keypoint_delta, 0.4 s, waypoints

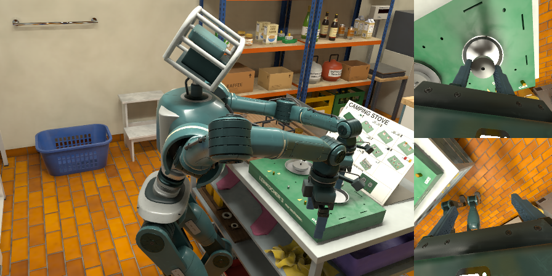R 315 626 781, 0 100 0, -9 0 -100, 110. L 496 711 1102, 1 100 0, -19 0 -98, 45. Base. Camera 1662, 2 45 89, 100 -4 0

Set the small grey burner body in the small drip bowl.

R500500500 L501525500500501511498501491 B500500500
